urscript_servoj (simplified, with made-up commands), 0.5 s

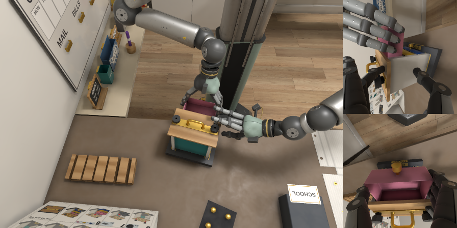R joints -4 49 -65 133 53 -84 -52, 307 -219 937, 32 -12 -94, 30 95 -2, 123, tips 0 -74 145, 23 67 146, 0 66 146, -23 66 146. L joints 54 19 -100 76 -25 23 34, 399 -148 930, -25 -84 -48, 15 46 -87, 61, tips 0 39 145, 23 -99 132, 0 -40 147, -23 -103 129. Torso joints 932. Base. Camera 764 -311 1661, -51 -3 -86, 0 100 -3
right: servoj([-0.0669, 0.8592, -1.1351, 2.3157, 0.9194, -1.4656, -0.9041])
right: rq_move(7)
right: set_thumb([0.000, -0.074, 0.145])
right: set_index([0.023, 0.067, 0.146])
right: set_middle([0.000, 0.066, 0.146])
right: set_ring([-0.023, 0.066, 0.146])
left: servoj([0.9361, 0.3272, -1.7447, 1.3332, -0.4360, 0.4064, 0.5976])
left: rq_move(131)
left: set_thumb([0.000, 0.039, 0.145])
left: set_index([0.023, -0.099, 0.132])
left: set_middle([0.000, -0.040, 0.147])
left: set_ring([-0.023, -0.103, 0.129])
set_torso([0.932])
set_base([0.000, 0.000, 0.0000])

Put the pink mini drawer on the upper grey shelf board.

right: servoj([-0.1250, 0.8141, -1.0394, 2.3012, 0.9461, -1.4664, -1.0061])
right: rq_move(37)
right: set_thumb([0.000, -0.049, 0.151])
right: set_index([0.023, 0.055, 0.148])
right: set_middle([0.000, 0.048, 0.148])
right: set_ring([-0.023, 0.046, 0.149])
left: servoj([0.9372, 0.3231, -1.7484, 1.3311, -0.4424, 0.3919, 0.6016])
left: rq_move(163)
left: set_thumb([0.000, 0.040, 0.145])
left: set_index([0.023, -0.103, 0.128])
left: set_middle([0.000, -0.018, 0.144])
set_base([0.000, 0.000, 0.0003])
